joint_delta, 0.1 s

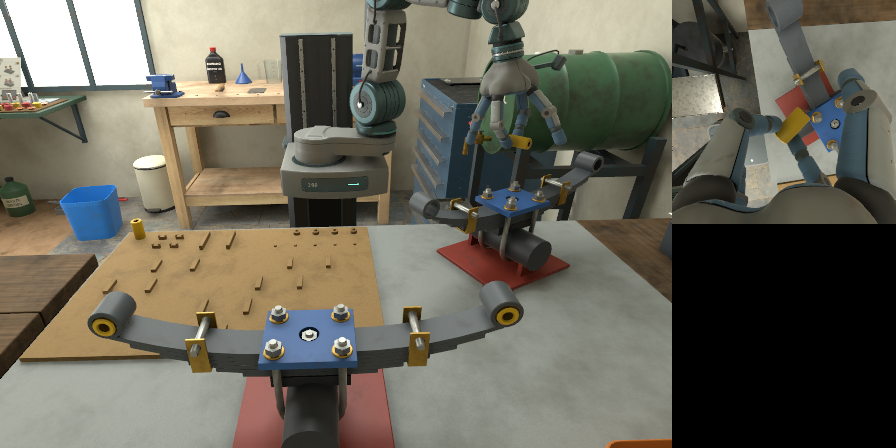R joints -79 39 -1 106 -9 63 98, 359 422 232, 11 18 -98, 64 -76 -7, 16, tips 0 -17 156, 97 0 155, 0 18 157, -100 0 155. Torso joints 591. Base. Camera 1216 36 487, -89 1 -46, 2 100 -2

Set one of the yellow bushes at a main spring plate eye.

R468458557435527490605485t500528482i500500500m500454459r500500500 B500500500
